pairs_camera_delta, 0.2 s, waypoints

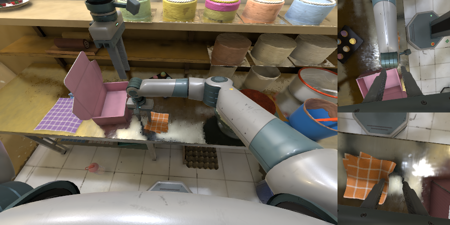R -146 41 758, 0 58 82, -99 -8 6, 51. L -166 -154 463, 0 58 81, -5 81 -58, 40. Base. Head 3 54. Camera 671, 0 -58 -81

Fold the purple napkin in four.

R: position x=+4 y=-11 z=-15 rotation rx=+0.1 ry=+0.0 rz=+0.1 | L: position x=+0 y=+0 z=+0 | base forward=+0 left=+0 turn_left=+0.0
